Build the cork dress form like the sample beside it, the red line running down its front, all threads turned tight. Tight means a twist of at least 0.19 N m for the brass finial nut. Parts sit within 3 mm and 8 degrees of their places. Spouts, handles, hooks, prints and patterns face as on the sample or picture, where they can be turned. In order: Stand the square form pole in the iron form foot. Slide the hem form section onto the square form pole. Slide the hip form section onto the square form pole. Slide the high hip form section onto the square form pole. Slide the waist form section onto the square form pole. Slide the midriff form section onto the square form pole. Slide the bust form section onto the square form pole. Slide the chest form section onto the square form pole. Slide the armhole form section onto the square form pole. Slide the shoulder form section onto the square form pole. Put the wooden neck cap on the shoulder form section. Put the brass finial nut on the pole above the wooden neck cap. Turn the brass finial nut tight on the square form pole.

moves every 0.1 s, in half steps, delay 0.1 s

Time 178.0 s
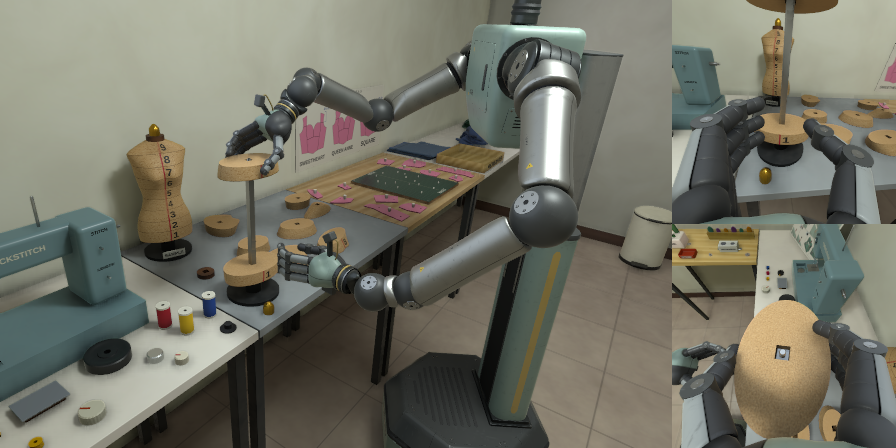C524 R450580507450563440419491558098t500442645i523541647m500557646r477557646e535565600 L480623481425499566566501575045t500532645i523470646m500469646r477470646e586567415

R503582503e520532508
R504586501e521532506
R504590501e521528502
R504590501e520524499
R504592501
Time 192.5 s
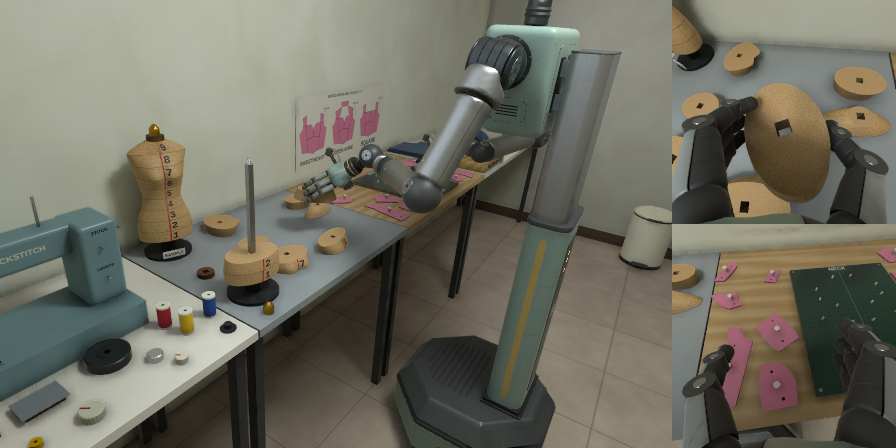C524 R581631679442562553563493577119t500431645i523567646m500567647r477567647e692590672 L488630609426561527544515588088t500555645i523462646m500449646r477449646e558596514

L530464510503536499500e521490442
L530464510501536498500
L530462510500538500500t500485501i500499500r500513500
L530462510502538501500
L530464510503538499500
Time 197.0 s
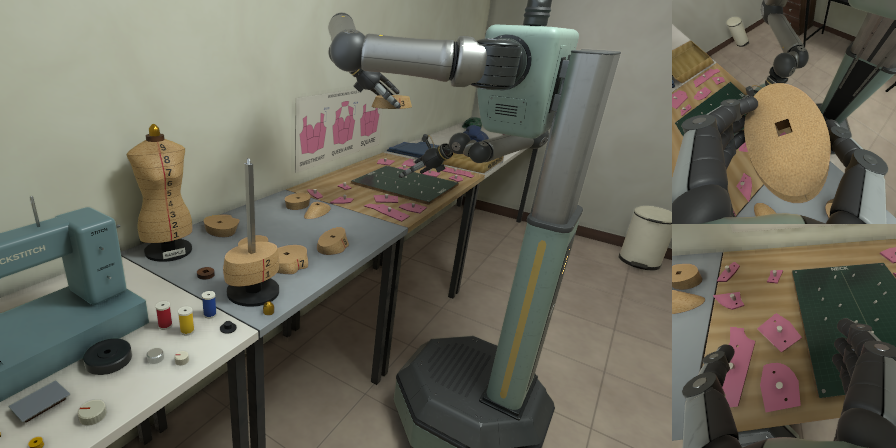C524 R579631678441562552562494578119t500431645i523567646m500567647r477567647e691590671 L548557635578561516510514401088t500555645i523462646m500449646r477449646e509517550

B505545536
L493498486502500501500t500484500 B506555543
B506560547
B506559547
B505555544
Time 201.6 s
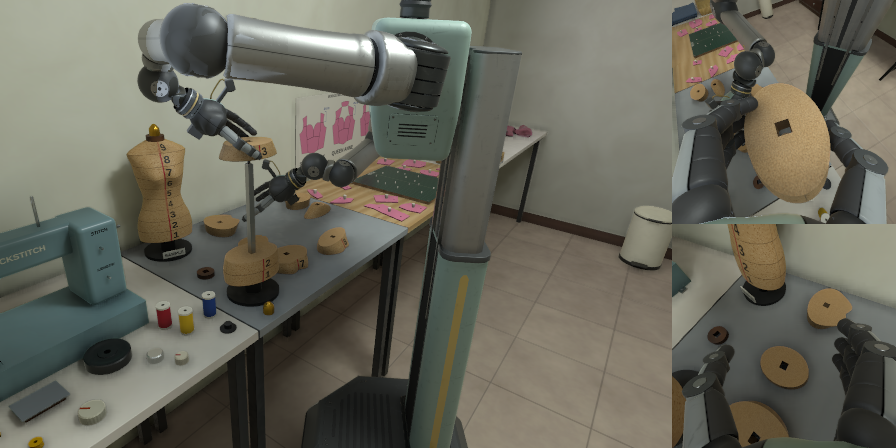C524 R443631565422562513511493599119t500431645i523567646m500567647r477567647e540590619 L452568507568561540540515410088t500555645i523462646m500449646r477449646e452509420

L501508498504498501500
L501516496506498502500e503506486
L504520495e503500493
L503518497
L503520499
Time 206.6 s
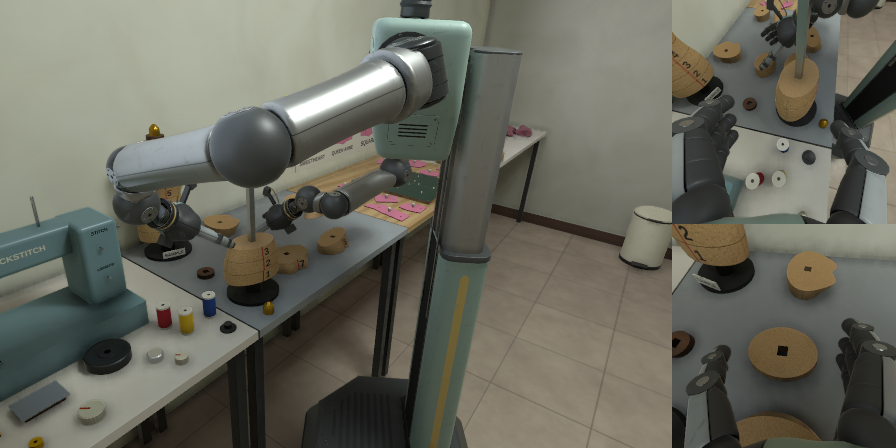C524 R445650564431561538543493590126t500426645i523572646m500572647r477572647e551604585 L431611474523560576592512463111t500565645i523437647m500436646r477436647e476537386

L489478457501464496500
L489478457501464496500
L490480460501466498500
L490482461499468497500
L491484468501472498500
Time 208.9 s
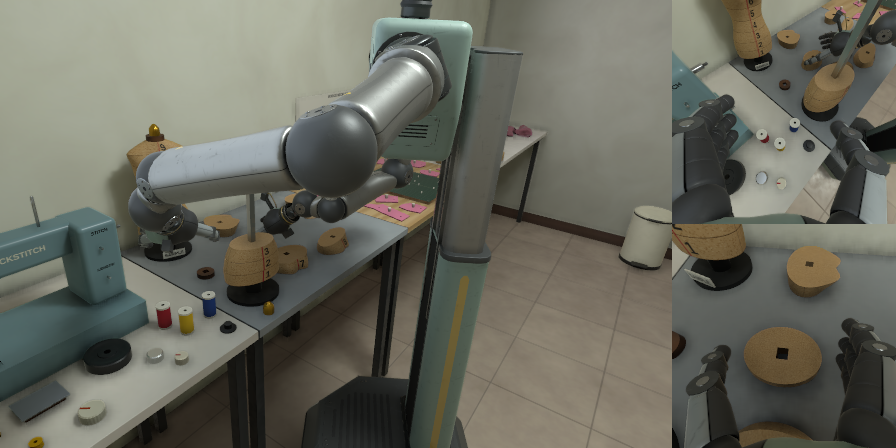C524 R443655565431561538543493590126t500426645i523572646m500572647r477572647e551605582 L425603457487559579599508511111t500565645i523437647m500436646r477436647e501533370

R501524503
R501512503
hold
hold
hold
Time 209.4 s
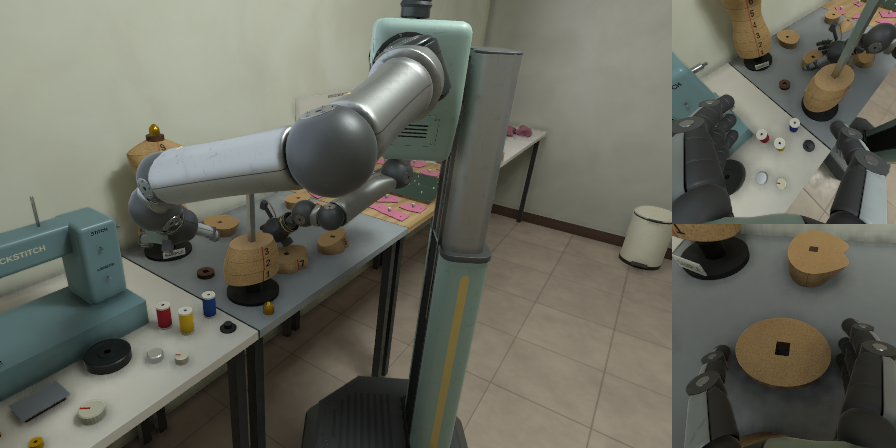C524 R442661565431561538543493590126t500426645i523572646m500572647r477572647e551605582 L425603457487559579599508510111t500565645i523437647m500436646r477436647e501533370

Rt500504500i500496500m500496500r500496500
Rt500507500i500492500m500493500r500493500
Rt500510500i500490500m500490500r500490500
Rt500510500i500490500m500490500r500490500
Rt500509500i500490500m500490500r500490500
Rt500499500i500495500m500495500r500501500
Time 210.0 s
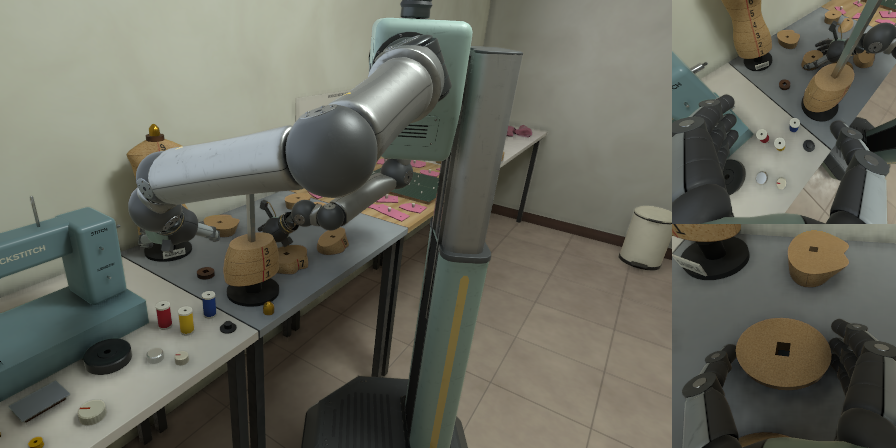C524 R442661565431561538543493590106t500436645i523559647m500560647r477562646e551605582 L425603457487559579599508511111t500565645i523437647m500436646r477436647e501533370

Rt500494500i500495500m500501500
Rt500506502i500497501m500497501r500495501
Rt500519503i500491501m500490501r500487501
Rt500527502i500488501m500485501r500484501
Rr500484501
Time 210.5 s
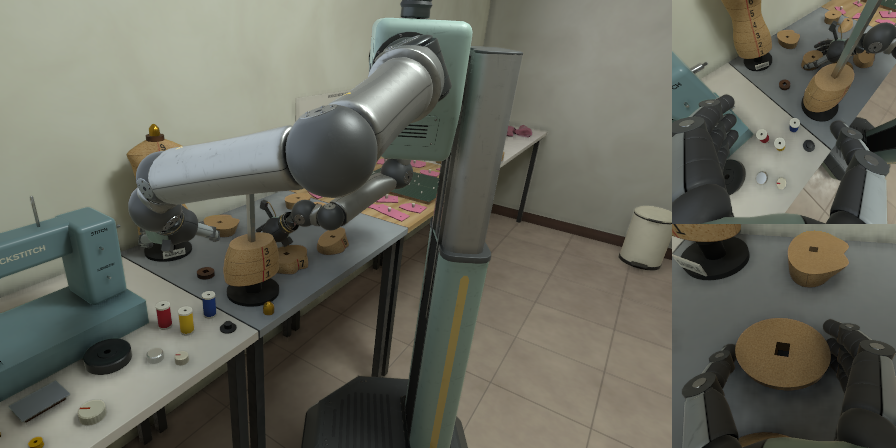C524 R442661565431561538543493590103t500437646i523550647m500557647r477560647e551605582 L425603457487559579599508510111t500565645i523437647m500436646r477436647e501533370

Rt500525500i500493499m500484500r500482501
R504492501r500481501
R502478501m500483500
R500460500500498500500t500522501
R498442499500496500500t500520502i500502501m500485501r500483502
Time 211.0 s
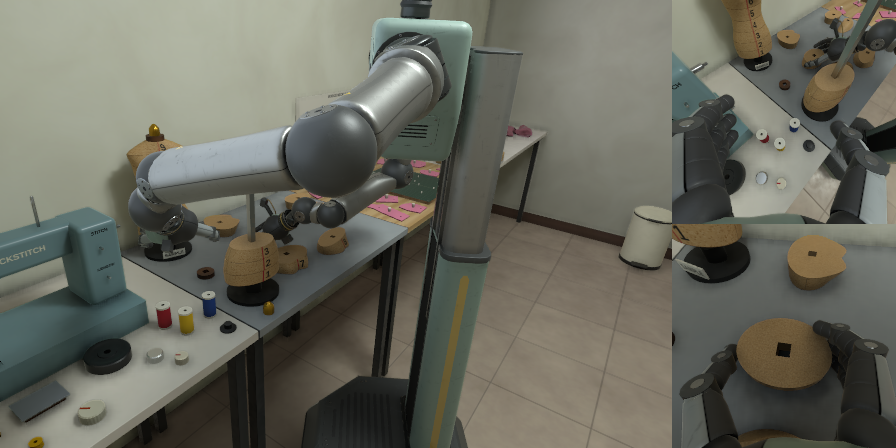C524 R442658565431561538543493590101t500438645i523541647m500557646r477561646e552605582 L425603457487559579599508510111t500565645i523437647m500436646r477436647e501533370

R494432493500490500500t500516502i500504501m500488501r500486501e495496517
R487424484500478500500t500513501i500505500m500490501r500488501e492494536
R480428479500468500500t500512501i500504500 L501498503
R475436475499464502500t500511502
R472442472499462502500t500513502
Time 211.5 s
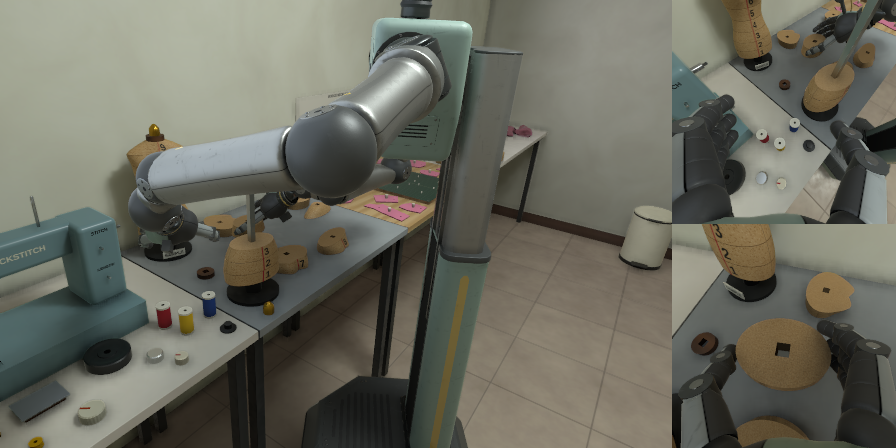C524 R438640560425562524525493597102t500437645i523546647m500557646r477560646e551603589 L425603457487559579599508510111t500565645i523437647m500436646r477436647e501533370

R475444471499462502500t500515502i500499500m500489501r500487501
R477446471499462502500t500518502i500498500m500489501r500486502
R478446474499462502500t500520502i500497500m500488501
R478448474498462499500e475464574
R480452475498464499500r500485501e465460572
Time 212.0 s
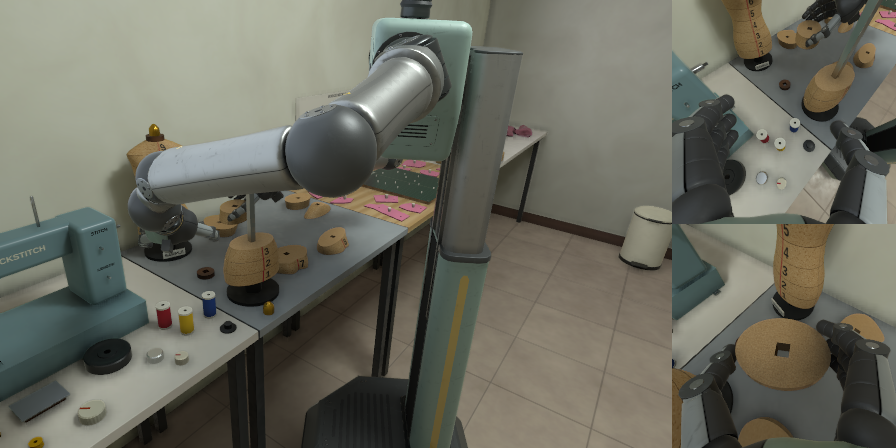C524 R431625552421561496490493599102t500437645i523544647m500556647r477560646e547597606 L425603457487559579599508510111t500565645i523437647m500436646r477436647e501533370

R482454476499466502500t500519502e460464557
R482456476499466502500t500518502
R483456474498464499500
R482456476498462499500t500517502i500501500m500489501r500486502
R482456476498462499500
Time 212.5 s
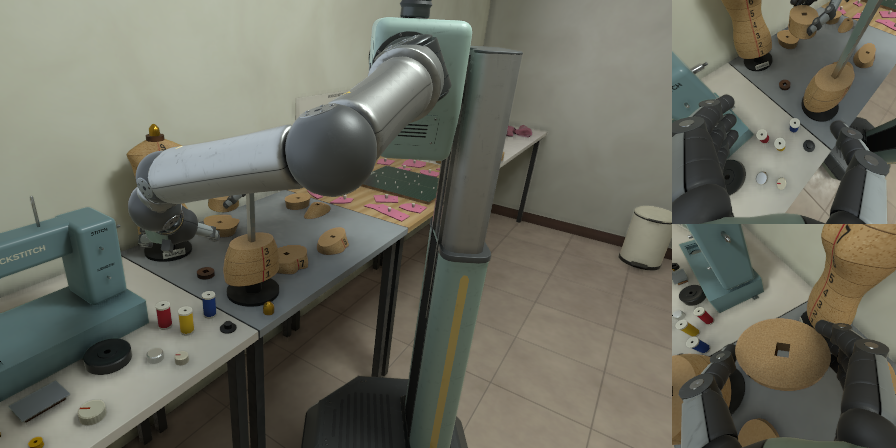C524 R425612544426561471458492591102t500437645i523544647m500556647r477560646e536589619 L425603457487559579599508510111t500565645i523437647m500436646r477436647e501533370

R482456476499462497500t500516502r500487501
R482456476499462497500i500501500
R483456474498462499500
R483456474498460499500
R484456474499460497500
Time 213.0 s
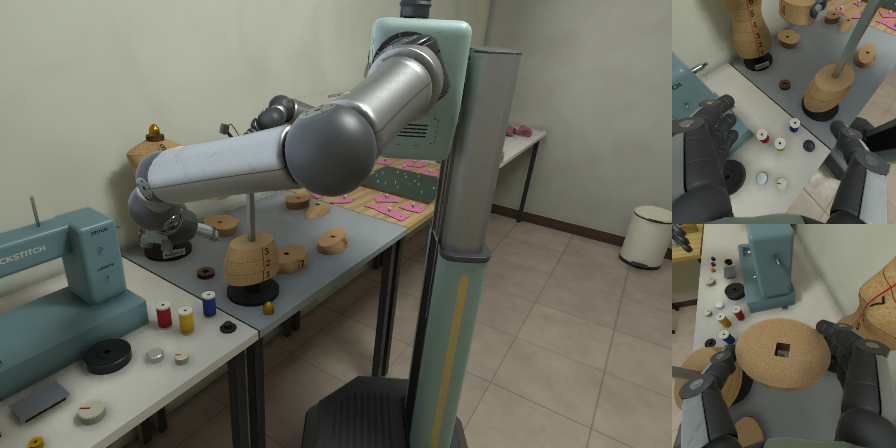C524 R420601536441561447429493570102t500437645i523545647m500556647r477560646e517583623 L425603457487559579599508510111t500565645i523437647m500436646r477436647e501533370

R484456474499462497500
R485458473500462500500e429464495
R487460473499462502500e431460494
R488460476500462500500
R491462475500462500500e431456483
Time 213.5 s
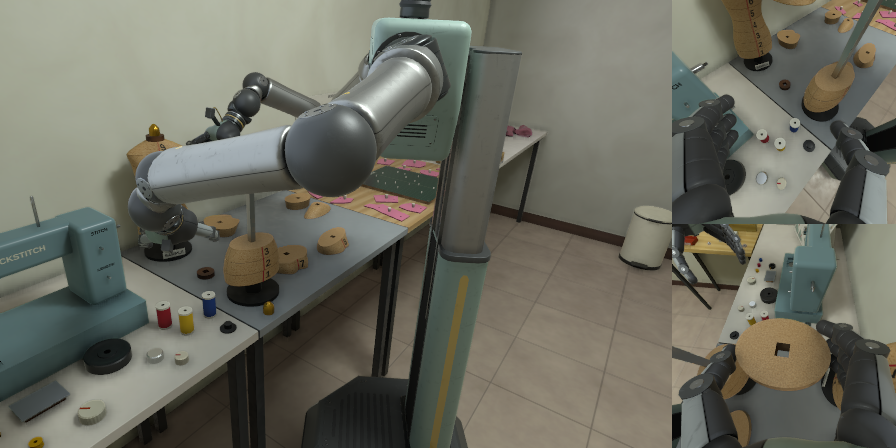C524 R416590528464561430409493541102t500437645i523545647m500556647r477560646e497574622 L425603457487559579599508510111t500565645i523437647m500436646r477436647e501533370

R491464473500462500500e434440493
R493466475500464500500e436432494
R494466476500464500500e437428490
R497468475498462499500e438428482
R501470477498462499500e442426477
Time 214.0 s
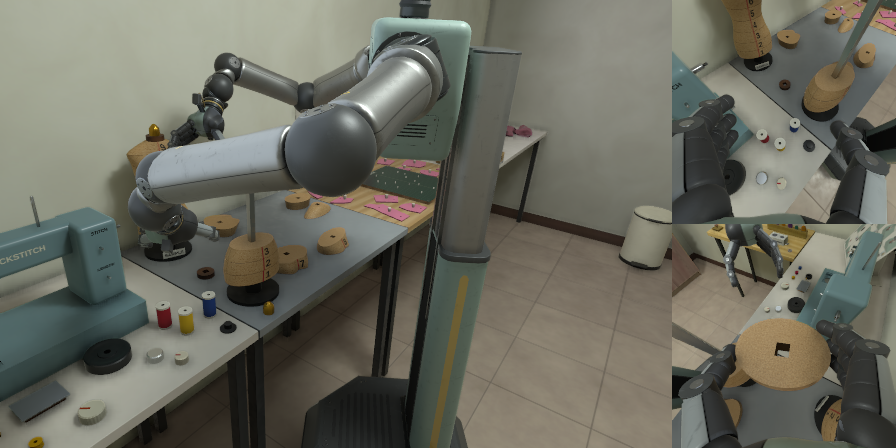C524 R414581521491562422400494506102t500437645i523545647m500556647r477560646e480558619 L425603457487559579599508510111t500565645i523437647m500436646r477436647e501532370

R504468478500462500500e445424471
R509470478500462500500e449422467
R513472477500464500500e452420464
R520470478499462502500e456420459
R525472480500462500500e463422453
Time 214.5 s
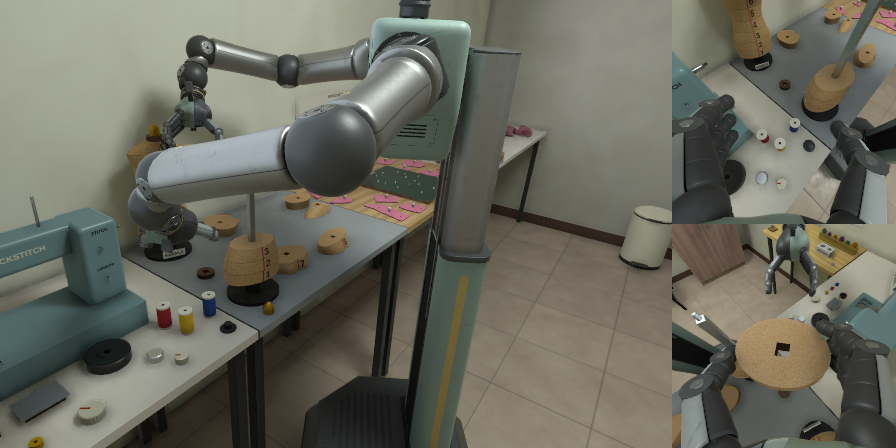C524 R416573514520561423405494471102t500437645i523545647m500556647r477560646e466537611 L425603457487559579599508510111t500565645i523437647m500436646r477436647e501532370

R533472481500464500500e468424455
R540474481500464500500e475424454
R552476484500462500500e479428455
R563478487500462500500e487434463
R578478488500462500500e494440472
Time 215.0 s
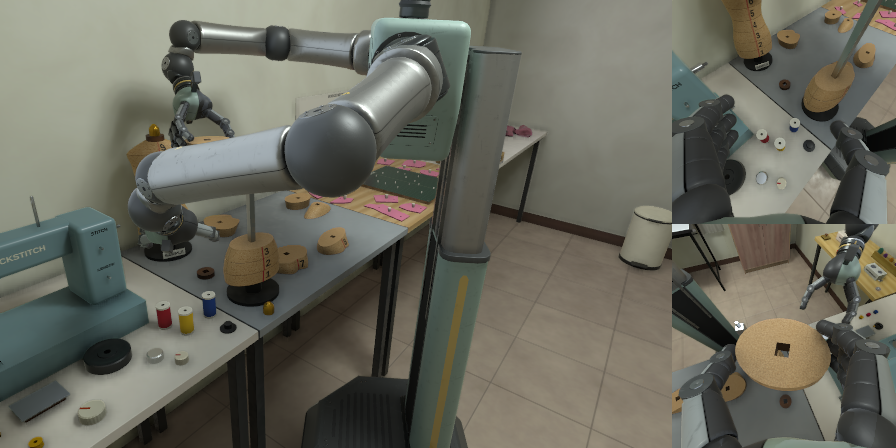C524 R427566509545561435421494439102t500437645i523545647m500556647r477560646e458517601 L425604457487559579599508510111t500565645i523437647m500436646r477436647e501532370

R590480491500464500500e498458484
R590486497500470500500e501478498
R582496500500476500500
R553514502500486500500
R525526501500494500500
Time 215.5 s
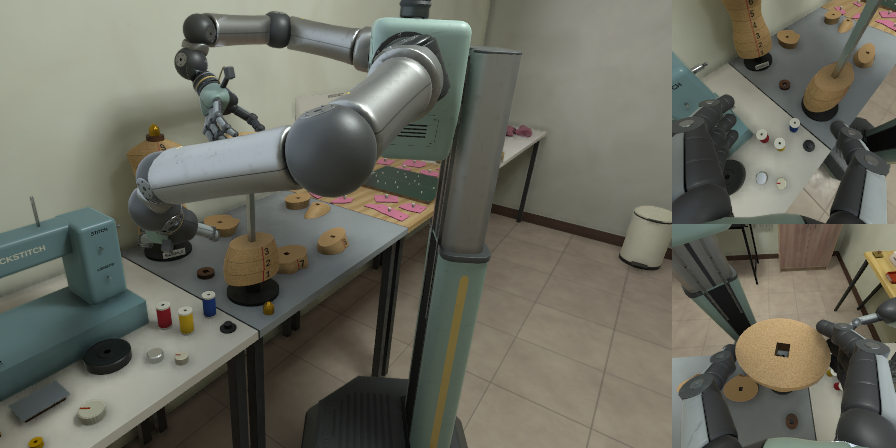C524 R449563507561561450441494420102t500437645i523545647m500556647r477560646e458508599 L425603457487559579599508510111t500565645i523437647m500436646r477436647e501532370

R508518501
hold
hold
hold
hold
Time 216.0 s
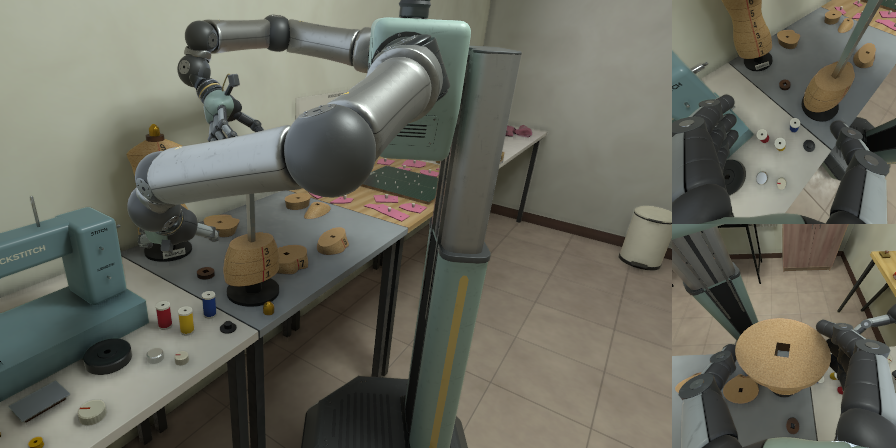C524 R450567507562561451442494419102t500437645i523545647m500556647r477560646e458510599 L425603457487559579599508510111t500565645i523437647m500436646r477436647e501532370

hold
R501506503499498502500
R499514504500496504500
R499518502501496503500
R502518501
R504522501
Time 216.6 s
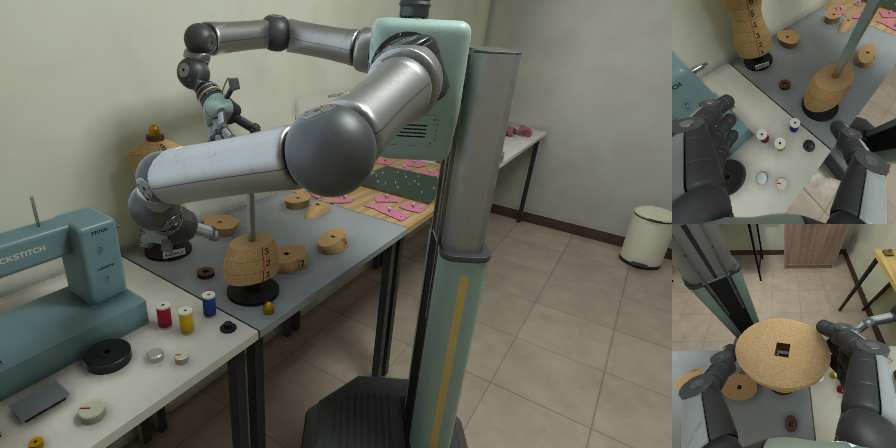C524 R450570507562563452444493418102t500437645i523545647m500556647r477560646e458510598 L425603457487559579599508510111t500565645i523437647m500436646r477436647e501532370

R503524503
R503530503
R504542501
R502564501
R502580501
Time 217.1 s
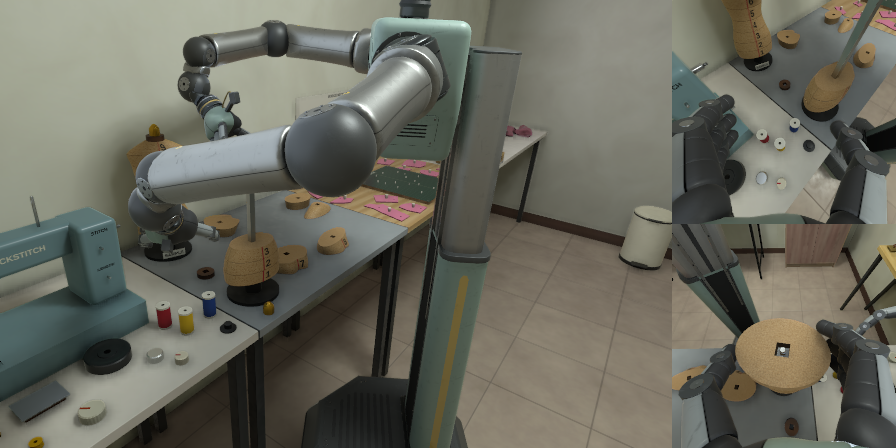C524 R450578507562562453444493417102t500437645i523545647m500556647r477560646e457514597 L425603457487559579599508510111t500565645i523437647m500436646r477436647e501532370

R504590501
R504594501
R504596501e497542475
R504596501e497542471
R504582501e498540473
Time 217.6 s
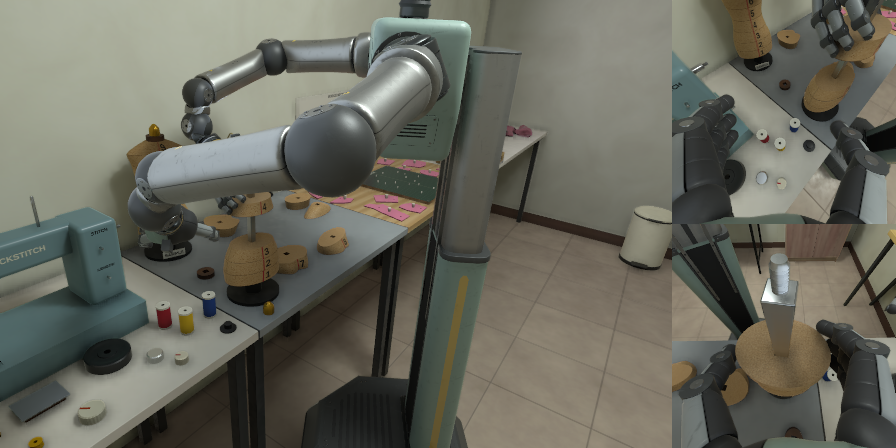C524 R450604507562562453444493417102t500437645i523545647m500556647r477560646e455527592 L425603457487559579599508510111t500565645i523437647m500436646r477436647e501532370

R504572501e500538474
R502552501e502528479
R504536501e500518483
R504522501
R502516501
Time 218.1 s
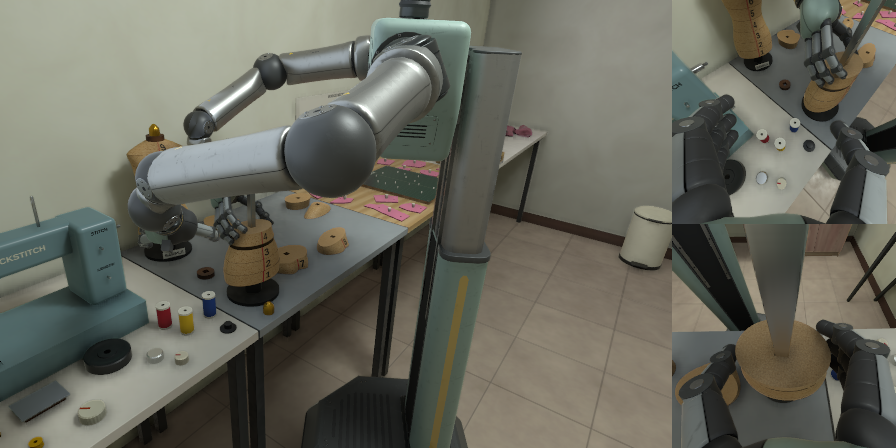C524 R450621507562563453444493417102t500437645i523545647m500556647r477560646e455535586 L425603457487559579599508511111t500565645i523437647m500436646r477436647e501532370

R502508501
R503504503
hold
hold
Rt500512502m500492501r500490502 L514502493500498500500
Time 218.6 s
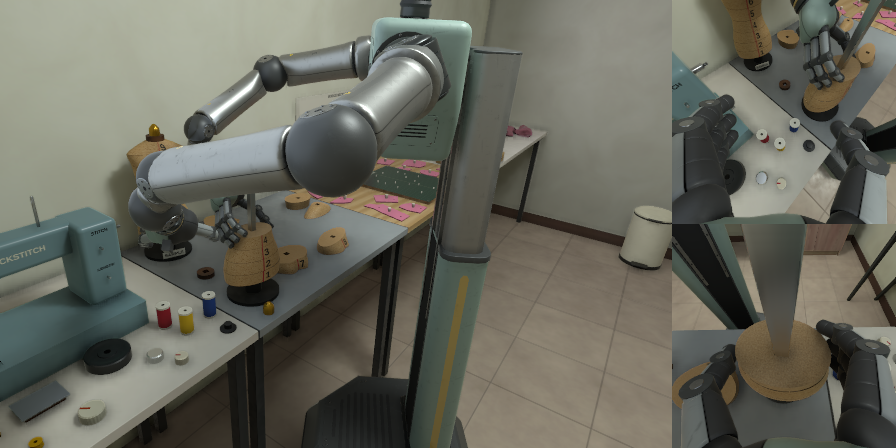C524 R450623507562563453444493417102t500437645i523545647m500556647r477560646e455536585 L425603457487559579599508511111t500565645i523437647m500436646r477436647e501532370

Rt500504501m500497500r500497501 L528506483500496500500
Rt500499500m500501500r500501500 L542512471501492498500
Ri500501500 L554518461501490496500
Ri500502500m500501500 L563520454501490496500
Rt500499500r500501500 L571522451501488496500
